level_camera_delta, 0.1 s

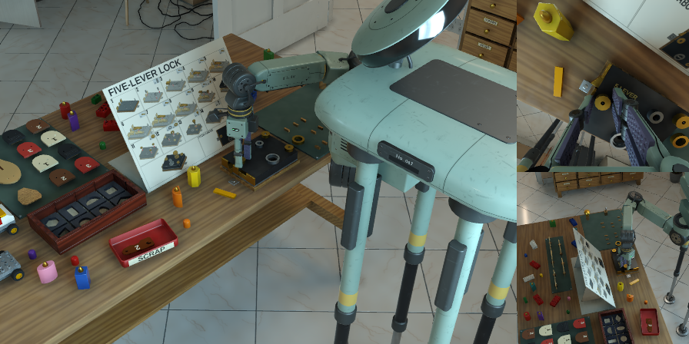R -50 1096 1434, 0 100 0, 25 0 97, 31. Base. Camera 1960, 0 63 78, 100 0 0

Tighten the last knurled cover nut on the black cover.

R500501500500443500500 B500500500
